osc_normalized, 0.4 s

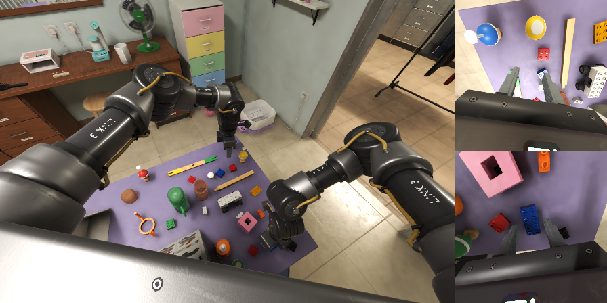R 281 -121 45, 0 0 -100, 68 -73 0, 49. L 605 90 119, 0 0 -100, -96 -29 0, 46. Base. Camera 124 12 750, 60 10 -80, 16 -99 0

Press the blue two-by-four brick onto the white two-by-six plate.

[0.001, -0.001, -0.154, 0.000, 0.000, 0.000, 0.11, 0.000, 0.000, 0.000, 0.000, 0.000, 0.000, 0.16, 0.000, 0.000, 0.000]
